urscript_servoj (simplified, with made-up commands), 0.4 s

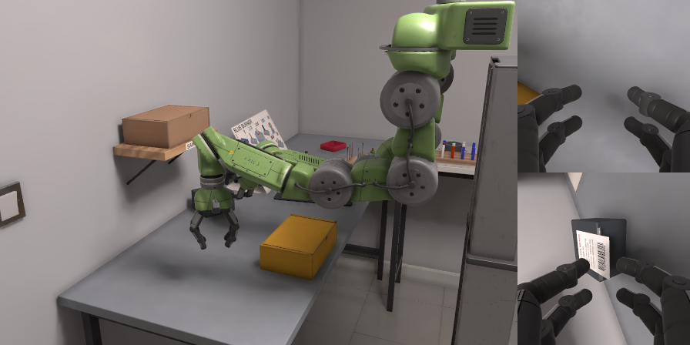R joints -24 3 33 71 -17 -91 -97, 652 -129 991, 67 -43 -60, -50 34 -80, 26, tips 18 -21 147, 18 21 147, -18 21 147, -18 -21 147. L joints 3 -6 73 42 54 -140 -98, 533 225 981, 0 0 -100, 85 53 0, 46, tips 18 31 147, 18 -30 146, -18 -31 146, -18 31 147. Torso joints 784. Base. Camera -10 1184 1525, 38 -87 -31, -92 -39 -2
right: servoj([-0.4136, 0.0478, 0.5831, 1.2427, -0.2892, -1.5802, -1.6979])
right: rq_move(202)
right: set_thumb([0.018, -0.021, 0.147])
right: set_index([0.018, 0.021, 0.147])
right: set_middle([-0.018, 0.021, 0.147])
right: set_ring([-0.018, -0.021, 0.147])
left: servoj([0.0602, -0.1032, 1.2673, 0.7357, 0.9388, -2.4386, -1.7083])
left: rq_move(163)
left: set_thumb([0.018, 0.031, 0.147])
left: set_index([0.018, -0.030, 0.146])
left: set_middle([-0.018, -0.031, 0.146])
left: set_ring([-0.018, 0.031, 0.147])
set_torso([0.784])
set_base([0.000, 0.000, 0.0000])

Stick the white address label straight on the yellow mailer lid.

right: servoj([-0.4165, 0.0559, 0.5371, 1.2213, -0.3884, -1.4876, -1.6732])
right: set_thumb([0.018, -0.022, 0.147])
left: servoj([0.0602, -0.1024, 1.2671, 0.7351, 0.9388, -2.4387, -1.7083])
left: rq_move(162)
left: set_ring([-0.018, 0.030, 0.147])
set_base([0.000, 0.000, -0.0001])
